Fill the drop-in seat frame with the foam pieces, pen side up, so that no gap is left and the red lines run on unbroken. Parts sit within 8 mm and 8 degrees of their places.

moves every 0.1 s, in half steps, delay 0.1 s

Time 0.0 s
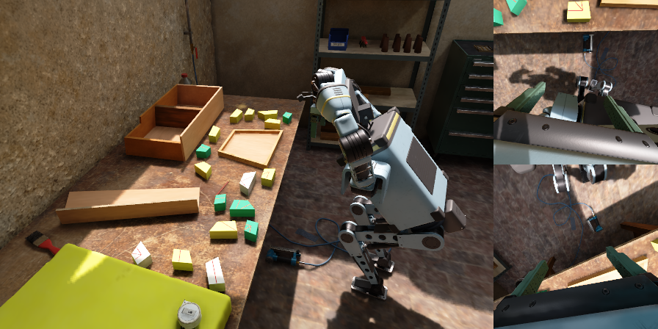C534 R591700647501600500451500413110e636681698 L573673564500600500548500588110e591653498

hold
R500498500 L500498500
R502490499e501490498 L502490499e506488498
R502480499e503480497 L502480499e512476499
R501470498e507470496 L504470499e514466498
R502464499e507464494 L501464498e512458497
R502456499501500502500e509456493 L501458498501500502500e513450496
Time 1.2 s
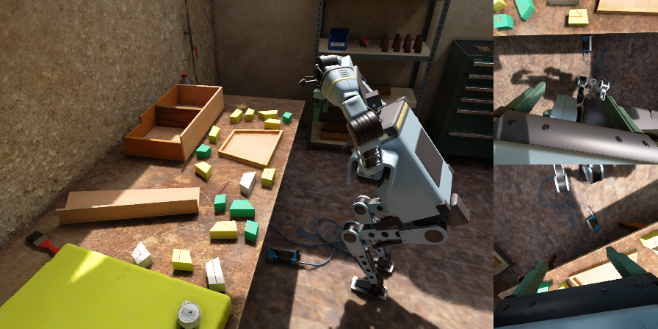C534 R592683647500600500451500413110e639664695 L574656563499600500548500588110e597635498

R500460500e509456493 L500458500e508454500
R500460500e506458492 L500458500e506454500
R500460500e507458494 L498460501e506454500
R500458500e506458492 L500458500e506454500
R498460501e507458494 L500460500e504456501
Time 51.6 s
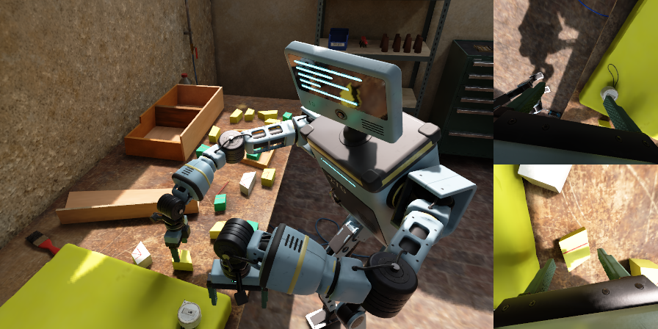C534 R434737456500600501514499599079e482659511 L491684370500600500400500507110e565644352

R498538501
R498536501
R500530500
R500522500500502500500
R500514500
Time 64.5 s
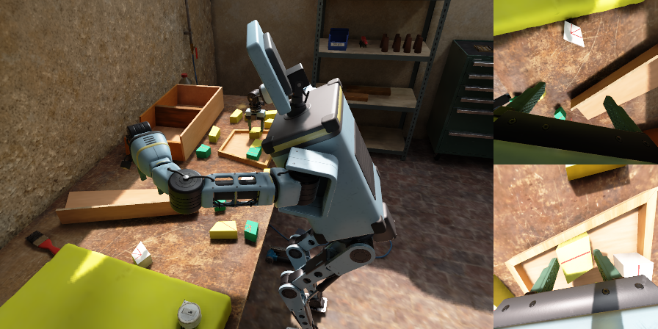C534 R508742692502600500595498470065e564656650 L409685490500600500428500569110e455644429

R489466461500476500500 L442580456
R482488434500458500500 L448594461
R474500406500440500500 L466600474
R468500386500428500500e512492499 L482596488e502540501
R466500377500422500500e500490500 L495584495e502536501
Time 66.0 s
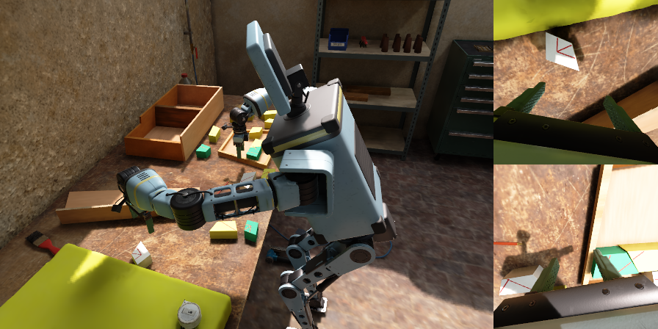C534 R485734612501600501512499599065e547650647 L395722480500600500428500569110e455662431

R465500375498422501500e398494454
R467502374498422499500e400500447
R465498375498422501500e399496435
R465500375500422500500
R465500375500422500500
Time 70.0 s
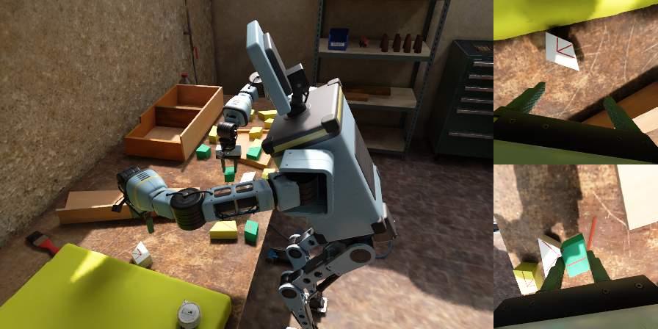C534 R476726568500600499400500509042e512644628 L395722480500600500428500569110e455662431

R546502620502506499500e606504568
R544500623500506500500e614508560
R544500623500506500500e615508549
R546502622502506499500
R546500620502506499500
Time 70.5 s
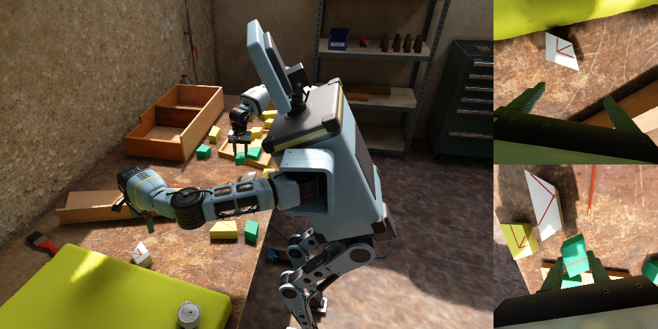C534 R488726601500600500401500515042e542645646 L395723480500600500428500569110e455661431

R544500621502508499500
R544500621500508500500
R544500623499506498500
R544500621501506498500
R546502622502506499500
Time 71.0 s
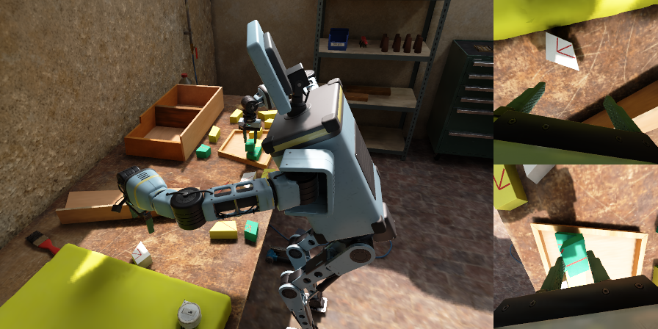C534 R500726633501600499402501521042e571651650 L395722480500600500428500569110e455661431

R546500622502506499500
R546500620502506499500
R544500621502506499500
R544502621500506500500
R541500617500506500500
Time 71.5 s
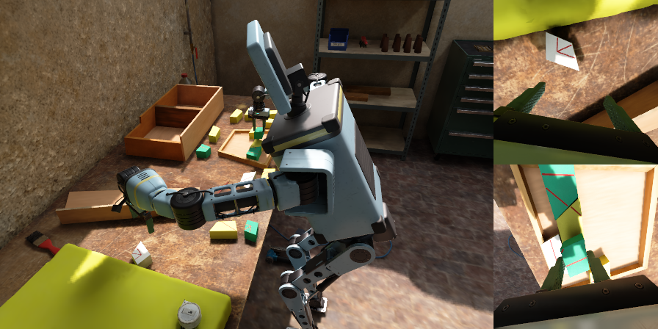C534 R513726666501600500404501527042e585654648 L395722480500600500428500569110e455661431

R538500608502506499500
R532500593502506499500
R523500562
R511500532
R501500512
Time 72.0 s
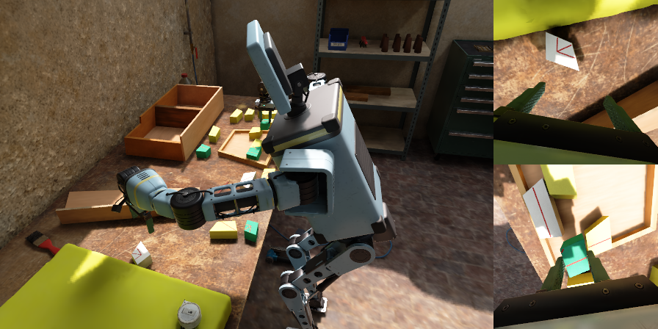C534 R522726690502600500405502531042e584654649 L395722480500600500428500569110e455661431

hold
hold
hold
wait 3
R500508500502502501500
R500516500
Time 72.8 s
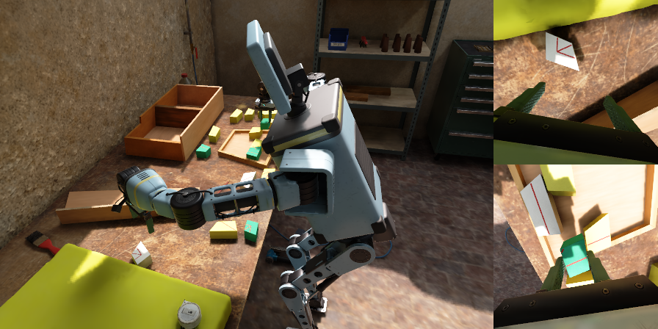C534 R522727690502600501405501531042e584654649 L395722480500600500428500569110e455661431

R502524501
R501528502
R498534501
R498536501
R498530501
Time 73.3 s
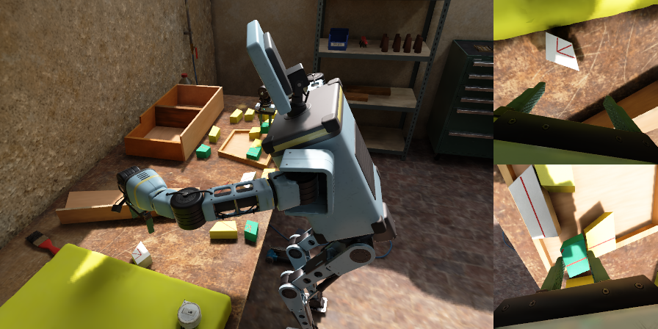C534 R522734691501600501405501532042e582655649 L395722480500600500428500569110e455661431

R500526500
R501520504500498500500
R500516506500496500500
R499512504500496500500
R499510502500498500510
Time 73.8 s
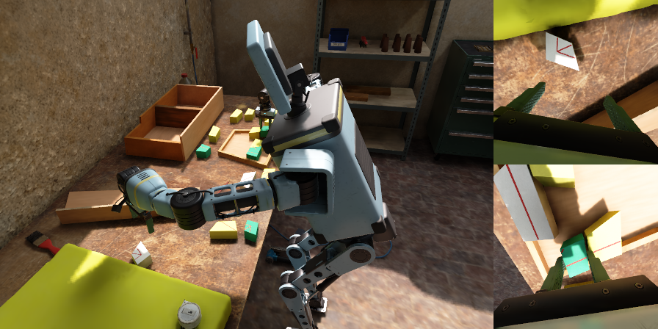C534 R522740691501600501405501530042e579655649 L395722480500600500428500569110e455661431

hold
hold
hold
hold
hold
R502484499
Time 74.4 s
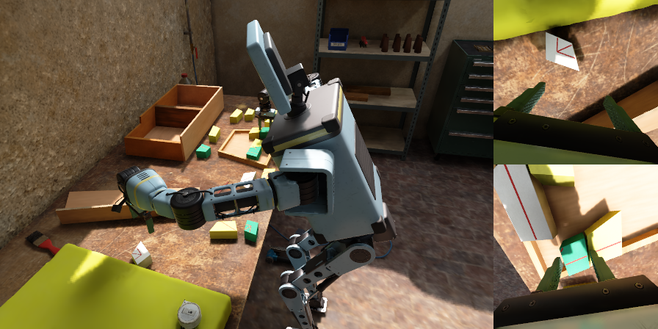C534 R522741692501600501404501529052e579655649 L395722480500600500428500569110e455661431

R499468496
R493464483
R486474464500500500522
R475486434
R465496404500498500500
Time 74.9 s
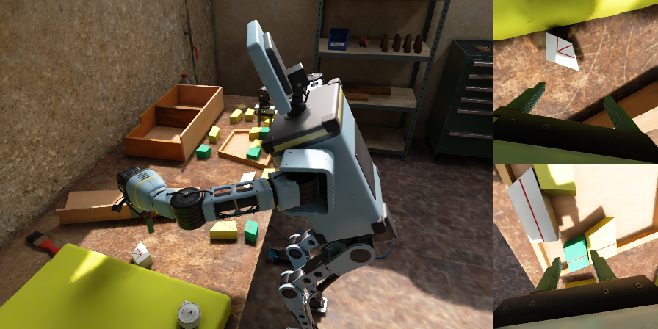C534 R521735689501600501404501530054e582655649 L395722480500600500428500569110e455661431

R460500385
R460500378
R459500376
R461502376498498501500
R463500373
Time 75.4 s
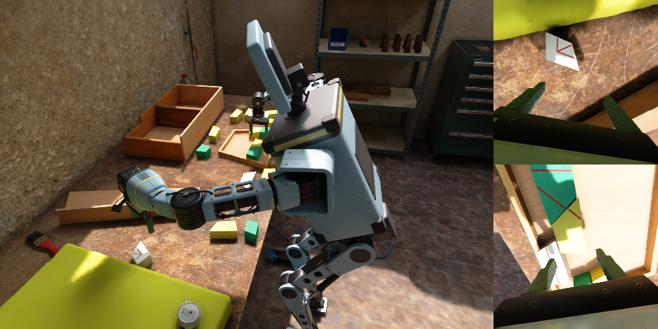C534 R510734658501600502404500529074e582655649 L395722480500600500428500569110e455661431

R467500374e452498507
R468500372e441492506
R471500373498498501500
R475500372
R477500373
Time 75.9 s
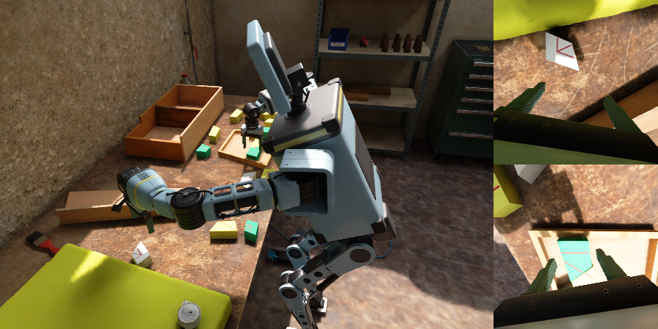C534 R501734624500600501404500527074e569654650 L395722480500600500428500569110e455661431

R477500372e396498485
R479502371499498498500e388498479
R481500370e383504468
R485500373e387506461
R489500385498500501500e398508454
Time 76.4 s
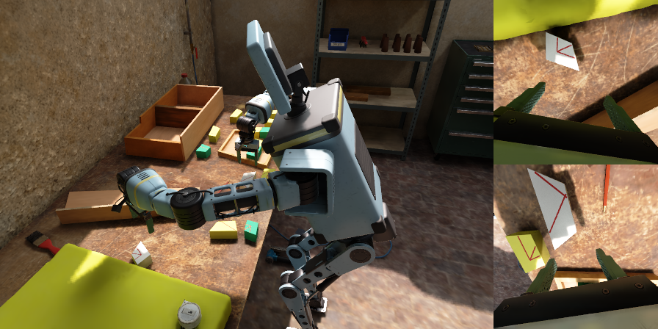C534 R495734593501600501403501526074e541654645 L395722480500600500428500569110e455661431

R491502401e412510452
R495508431
R496514464
R499510488
hold
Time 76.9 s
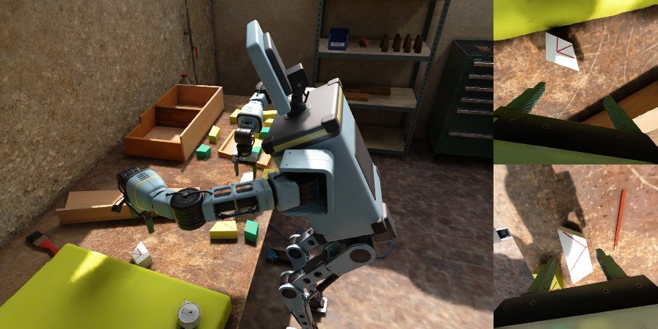C534 R493736567501600501403501526074e520657635 L395722480500600500428500569110e455662431

R500500500
hold
R501502502
R502510516
R506522529498498501500
R506528528
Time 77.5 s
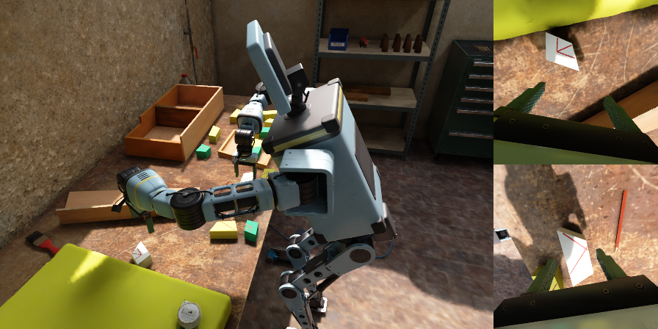C534 R493737567501600500403501526074e521658635 L395722480500600500428500569110e455661431

R505530517
R502524508
R499518502
R500510500
R500504500
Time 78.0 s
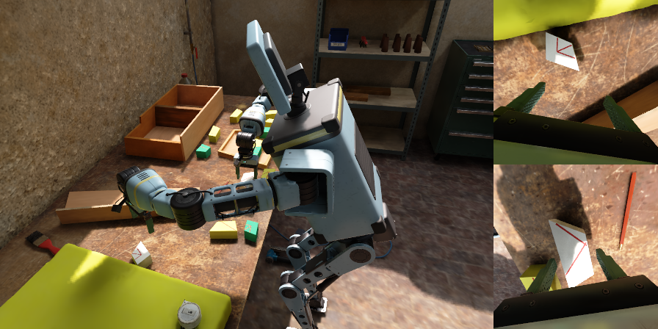C534 R494744572501600499403501525074e525661638 L395722480500600500428500569110e455662431

hold
R500500500500500500474
hold
hold
hold
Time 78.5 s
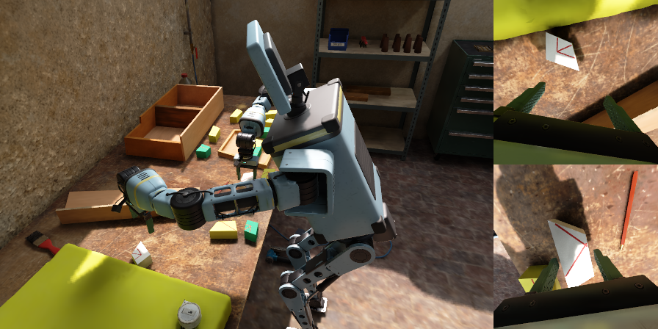C534 R494744572501600500403501525059e525661637 L395722480500600500428500569110e455662431

hold
hold
hold
hold
R500482508
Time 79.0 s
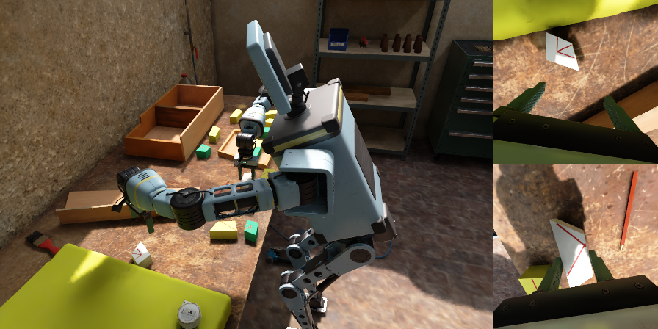C534 R494744572501600500403501525049e525661637 L395722480500600500428500569110e455662431

R500462523
R503434555500502500500e554456531
R506416590500504500500e588446542
R507430614500504500500e612462544
R508460626500504500500e615486534
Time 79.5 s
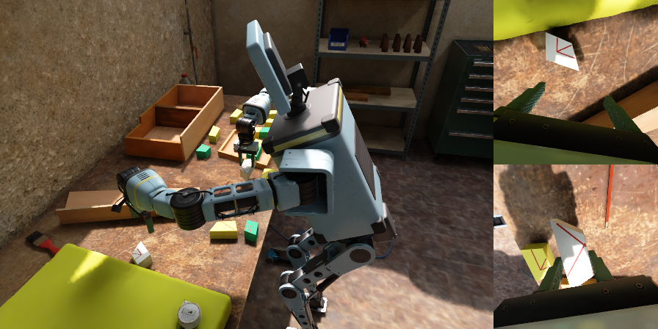C534 R495729587500600500404500527049e537653644 L395722480500600500428500569110e455661431

R509484630501504498500e605496525
R508494633501504498500
R507500631502504499500
R508500633502504499500
R510502632502504499500
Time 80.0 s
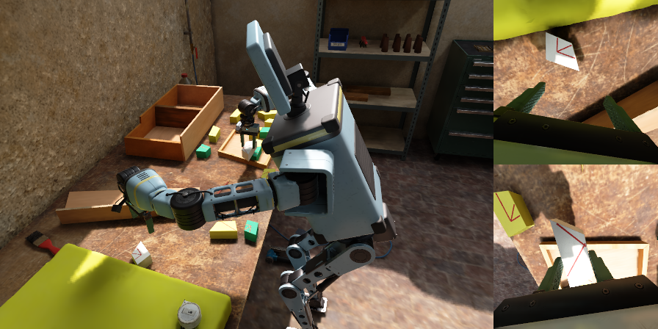C534 R497726622501600500405501530049e564652650 L395722480500600500428500569110e455662431

R508500633500504500500
R508500633500504500500
R507500629502504499500
R506500619502504499500
R506500602502504499500e490494503
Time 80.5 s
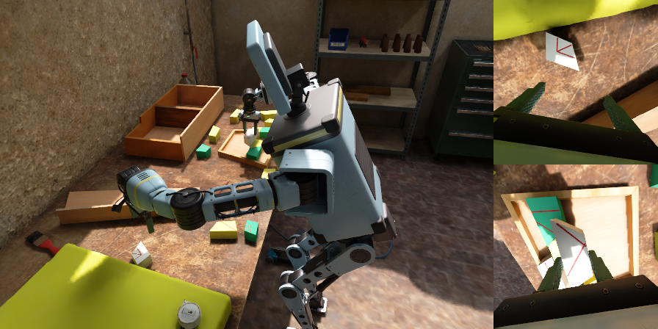C534 R499726657502600500406502534049e573653650 L395722480500600500428500569110e455662431

R503500570e490492501
R499500535
R501500512
hold
R500500500
